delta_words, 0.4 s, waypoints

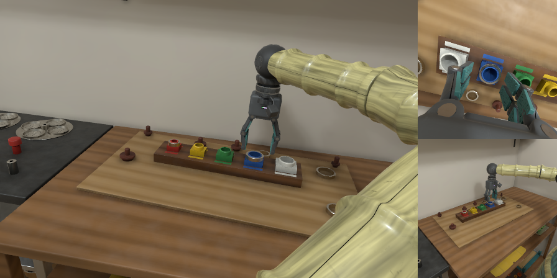R 170 361 770, 0 100 0, -98 0 22, 67. Base. Camera 461, 3 42 91, 100 -7 0

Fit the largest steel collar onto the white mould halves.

R right 146 up 8 away 4 tipaway 0
